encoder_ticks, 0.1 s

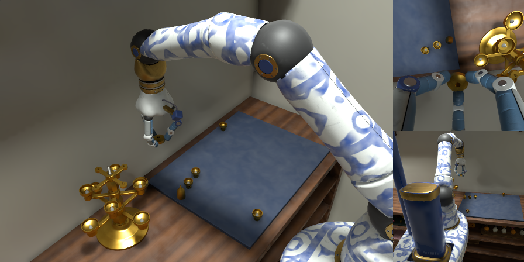R joints -12 40 -14 71 9 69 -53, 620 33 233, 1 -1 -100, 62 78 0, 26, tips 0 -22 146, 17 10 146, -18 10 146. Torso joints 584. Base. Camera 58 525 802, 53 -60 -60, -77 -64 -3
1914,2503,1891,2855,2148,2837,1439,26,0,-22,146,17,10,146,-18,10,146,584,0,0,2048

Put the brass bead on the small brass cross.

1859,2524,1903,2769,2143,2900,1516,12,0,-14,142,5,3,140,-5,3,140,584,0,0,2048
